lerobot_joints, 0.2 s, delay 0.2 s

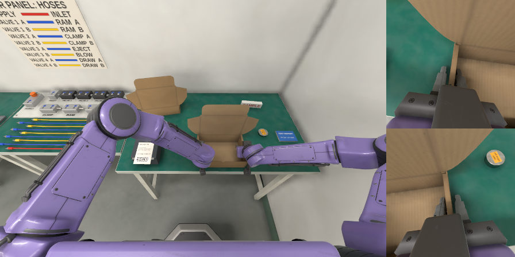R joints 99 50 40 115 -140 -59 116, 519 -254 27, 62 -7 -78, 1 -100 10, 23. L joints 102 -10 40 90 41 63 -79, 521 -22 26, 62 8 -78, -1 -99 -11, 23. Torso joints 769. Base. Head 0 52. Camera 120 0 699, 62 0 -78, 0 -100 0
{"right_j1.pos": 99.1, "right_j2.pos": 50.0, "right_j3.pos": 40.2, "right_j4.pos": 114.7, "right_j5.pos": -140.4, "right_j6.pos": -58.5, "right_j7.pos": 115.5, "right_grip.pos": 25, "left_j1.pos": 101.8, "left_j2.pos": -9.5, "left_j3.pos": 40.2, "left_j4.pos": 90.4, "left_j5.pos": 41.1, "left_j6.pos": 63.5, "left_j7.pos": -78.6, "left_grip.pos": 24, "t1.pos": 769.2, "forward.pos": 0.0, "left.pos": 0.0, "turn_left.pos": 0.0, "pan.pos": -0.1, "tilt.pos": 51.9}

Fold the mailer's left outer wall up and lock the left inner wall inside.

{"right_j1.pos": 98.1, "right_j2.pos": 52.8, "right_j3.pos": 41.2, "right_j4.pos": 115.2, "right_j5.pos": -145.6, "right_j6.pos": -54.3, "right_j7.pos": 118.6, "right_grip.pos": 25, "left_j1.pos": 101.7, "left_j2.pos": -6.6, "left_j3.pos": 40.6, "left_j4.pos": 93.2, "left_j5.pos": 34.2, "left_j6.pos": 61.1, "left_j7.pos": -70.4, "left_grip.pos": 24, "t1.pos": 768.2, "forward.pos": 0.0, "left.pos": 0.0, "turn_left.pos": 0.0, "pan.pos": -0.1, "tilt.pos": 51.8}
